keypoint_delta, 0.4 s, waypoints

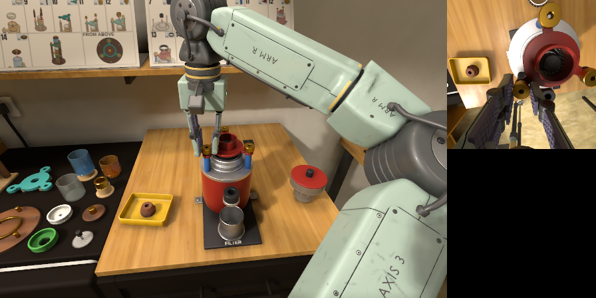R -37 267 396, 0 100 0, 100 0 -10, 23. Base. Head -1 35. Camera 475, 0 57 82, 100 0 0

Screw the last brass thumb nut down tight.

R500500500526500525474500475 B500500500 E500500
